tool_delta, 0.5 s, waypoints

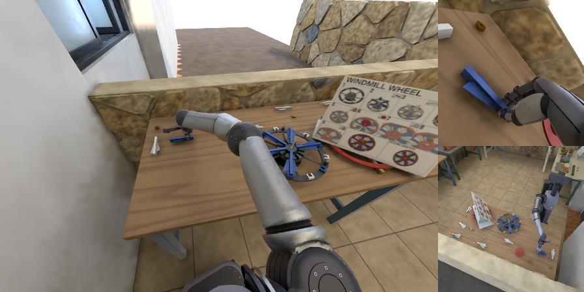R -164 512 568, 0 100 0, -17 0 99, 7, tips 13 28 105, 20 47 106, 6 48 106, -9 33 55. Base. Head -26 46. Camera 536, 0 72 70, 100 0 0

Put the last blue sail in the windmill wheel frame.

R500499482500500500493t502517494i498494497m499494497r500500495 B500500500 E500500
